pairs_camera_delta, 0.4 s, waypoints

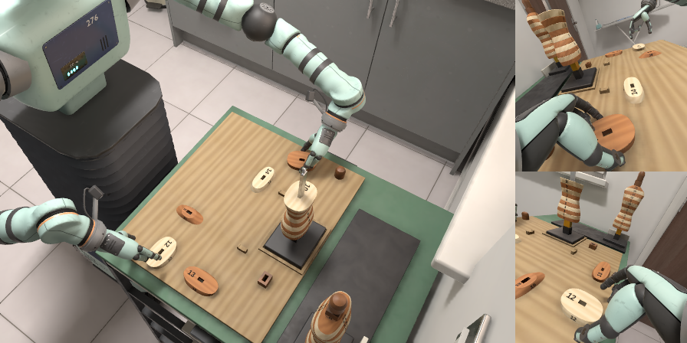R -248 168 1003, 27 21 94, 81 48 -34, 45, tips 13 0 104, 13 79 105, 6 36 63. L 118 -30 1191, -44 46 77, 13 -81 57, 36, tips 12 -5 105, 13 -71 106, 6 -36 62. Base. Camera 983, -1 -57 -82

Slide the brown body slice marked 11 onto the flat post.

R: position x=+0 y=+0 z=+0 thumb thumb_x=+0 thumb_y=+0 thumb_z=+0 index index_x=+0 index_y=-1 index_z=+0 middle middle_x=+0 middle_y=+1 middle_z=+0 | L: position x=+0 y=-2 z=-5 rotation rx=+0.0 ry=-0.2 rz=-0.2 grip=-17 thumb thumb_x=+1 thumb_y=-18 thumb_z=-1 index index_x=+1 index_y=+18 index_z=-2 middle middle_x=+0 middle_y=+0 middle_z=-4 | base forward=+0 left=+0 turn_left=+0.0
